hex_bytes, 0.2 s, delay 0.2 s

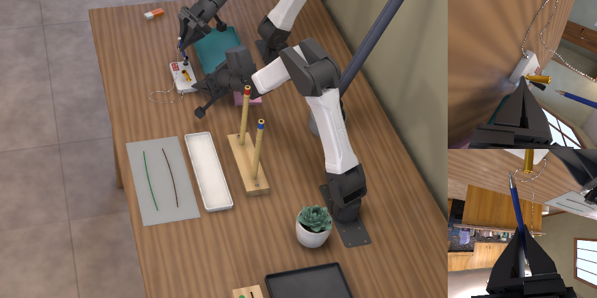R -46 1248 1553, -62 62 -48, 73 24 -64, 8. L -6 1371 1536, -58 50 65, -45 -86 26, 0. Camera 1396, 4 73 69, 100 -5 0

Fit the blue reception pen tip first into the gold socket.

79B7F28A277187593EF5A800800800800800800FFF
